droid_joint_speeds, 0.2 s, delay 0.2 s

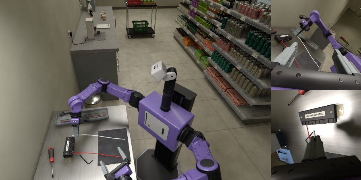R joints 111 74 86 103 77 94 38, 536 -318 127, 34 30 -89, -50 -74 -44, 3. L joints 129 36 50 83 56 -84 129, 513 31 271, -26 -96 -7, -89 21 40, 94. Torso joints 619. Base. Camera 741 411 1044, -55 -55 -63, -71 70 2

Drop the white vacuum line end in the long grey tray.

[0.24, 0.11, -0.15, -0.50, -0.31, 0.57, -1.01, 1.00, 0.00, -0.01, 0.00, -0.01, 0.00, 0.00, 0.00, 0.00, 0.000, 0.000, 0.000, 0.00]
